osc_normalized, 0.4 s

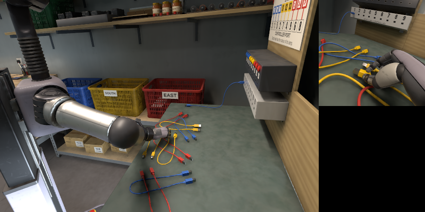R 519 -121 20, 59 38 -71, 77 -54 35, 0, tips 13 32 103, 14 50 105, 5 38 53, -8 35 47. Base. Camera 140 -832 521, 41 83 -39, 88 -47 -7

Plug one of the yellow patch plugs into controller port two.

[0.000, 0.000, -0.019, 0.020, 0.031, 0.000, 1.00, 0.006, 0.037, -0.017, 0.003, -0.030, -0.013, 0.000, 0.000, 0.000, 0.000, 0.008, -0.007, 0.000, 0.000, 0.000]
